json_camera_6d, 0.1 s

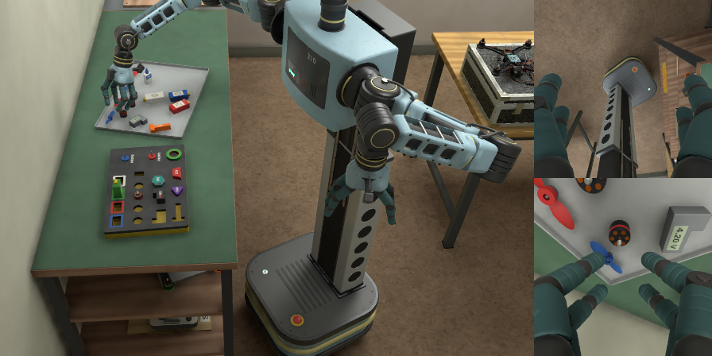R -485 -240 1853, -23 86 45, 79 44 -43, 33, tips 19 -24 131, 19 25 131, -19 24 131, -19 -24 131. L 195 64 1196, -3 72 70, -99 -12 9, 112, tips 19 66 131, 19 -66 131, -19 -66 131, -19 66 131. Base. Camera 2046, 3 -72 -70
{"right": {"position": [-0.485, -0.240, 1.853], "rotation": [0.569, -0.257, 0.781, 0.788, 0.441, -0.429], "gripper": 0.033, "thumb": [0.019, -0.024, 0.131], "index": [0.019, 0.025, 0.131], "middle": [-0.019, 0.024, 0.131], "ring": [-0.019, -0.024, 0.131]}, "left": {"position": [0.195, 0.064, 1.196], "rotation": [-0.146, 0.686, -0.713, -0.989, -0.121, 0.086], "gripper": 0.112, "thumb": [0.019, 0.066, 0.131], "index": [0.019, -0.066, 0.131], "middle": [-0.019, -0.066, 0.131], "ring": [-0.019, 0.066, 0.131]}, "base": [0.000, 0.000, 0.000]}

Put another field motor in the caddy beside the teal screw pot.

{"right": {"position": [-0.487, -0.236, 1.865], "rotation": [0.575, -0.252, 0.779, 0.781, 0.451, -0.431], "gripper": 0.034, "thumb": [0.019, -0.024, 0.131], "index": [0.019, 0.025, 0.131], "middle": [-0.019, 0.025, 0.131], "ring": [-0.019, -0.024, 0.131]}, "left": {"position": [0.195, 0.065, 1.196], "rotation": [-0.146, 0.686, -0.713, -0.989, -0.121, 0.086], "gripper": 0.112, "thumb": [0.019, 0.066, 0.131], "index": [0.019, -0.066, 0.131], "middle": [-0.019, -0.066, 0.131], "ring": [-0.019, 0.066, 0.131]}, "base": [0.000, 0.000, 0.000]}
